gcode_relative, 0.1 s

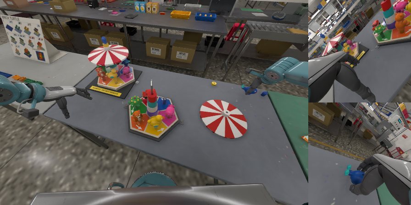R 573 -574 56, 1 0 -100, 63 -78 0, 49, tips 15 16 124, 22 80 125, 4 79 125. L 453 331 107, 0 0 -100, -87 50 0, 96, tips 15 12 123, 21 -106 124, 4 -106 125. Base. Camera 171 -2 487, 61 -2 -79, -3 -100 0

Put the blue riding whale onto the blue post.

T1 G91 G1 X0.0 Y0.0 Z0.0 A-0.1 B-0.1 C8.5 S33.8
